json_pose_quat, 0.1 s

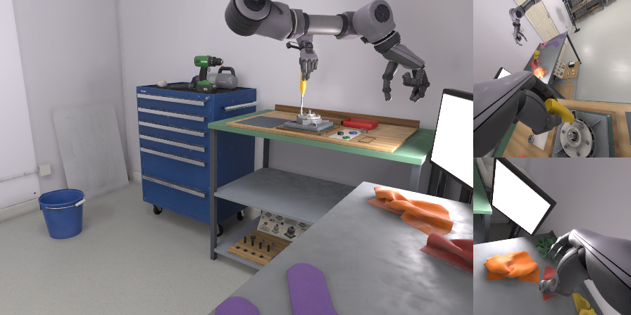R 381 -400 1121, 0 0 -100, 98 -18 0, 53, tips 15 13 124, 24 81 125, 5 81 126, -11 40 66, -27 38 59. L 385 409 1105, 0 -3 -100, 10 99 -3, 19, tips 15 -28 124, 22 -63 126, 5 -60 125, -12 -43 56, -28 -40 51. Base. Camera -215 -1330 1243, 15 95 -29, 99 -16 1
{"right": {"position": [0.381, -0.400, 1.121], "rotation": [0.001, -0.766, -0.642, -0.001], "gripper": 0.053, "thumb": [0.015, 0.013, 0.124], "index": [0.024, 0.081, 0.125], "middle": [0.005, 0.081, 0.126], "ring": [-0.011, 0.040, 0.066], "little": [-0.027, 0.038, 0.059]}, "left": {"position": [0.385, 0.409, 1.105], "rotation": [0.002, -0.050, -0.999, 0.016], "gripper": 0.019, "thumb": [0.015, -0.028, 0.124], "index": [0.022, -0.063, 0.126], "middle": [0.005, -0.060, 0.125], "ring": [-0.012, -0.043, 0.056], "little": [-0.028, -0.040, 0.051]}, "base": [0.000, 0.000, 0.000]}

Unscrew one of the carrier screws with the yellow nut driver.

{"right": {"position": [0.380, -0.401, 1.121], "rotation": [0.001, -0.767, -0.642, 0.000], "thumb": [0.015, 0.012, 0.124]}, "left": {"position": [0.383, 0.408, 1.101], "rotation": [-0.005, 0.211, -0.977, 0.017], "gripper": 0.004, "thumb": [0.020, -0.065, 0.108], "index": [0.020, -0.037, 0.114], "middle": [0.005, -0.044, 0.117], "ring": [-0.012, -0.042, 0.056], "little": [-0.027, -0.040, 0.051]}}
